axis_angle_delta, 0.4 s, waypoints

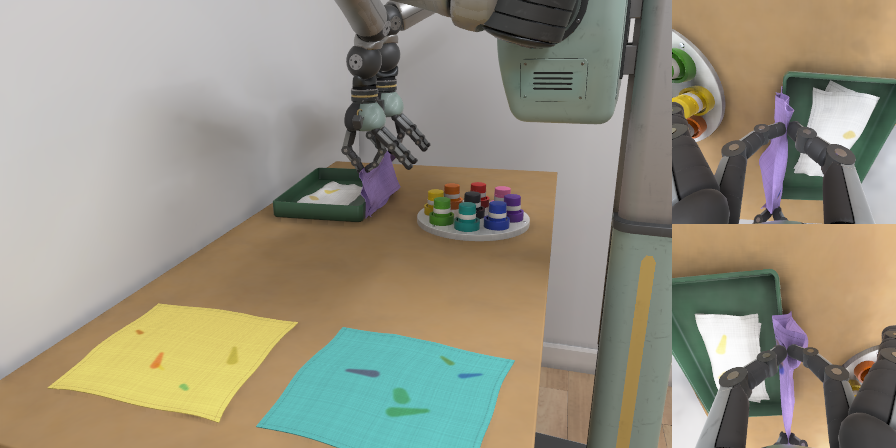R 494 -291 118, 0 0 -100, -99 -15 0, 0, tips 0 -6 144, 23 102 129, 0 11 147, -23 102 129. L 468 -101 119, 0 1 -100, 99 15 0, 0, tips 0 12 144, 23 -104 128, 0 -5 143, -23 -106 126. Base. Camera -67 1122 443, 42 -84 -33, -90 -44 -4

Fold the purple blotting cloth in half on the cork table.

right position: 2.6 0.4 -1.4; rotation: 0.15 -0.96 -0.25 0.1; thumb: 0.0 0.9 -0.4; index: 0.0 0.1 -0.1; middle: 0.0 -0.9 -0.3; ring: 0.0 0.0 0.0
left position: 2.6 0.4 -1.4; rotation: 0.05 -0.95 0.30 0.1; thumb: 0.0 -1.2 -0.5; index: 0.0 -0.1 -0.1; middle: 0.0 1.0 -0.5; ring: 0.0 0.0 0.0
base: 0.0 0.0 0.0
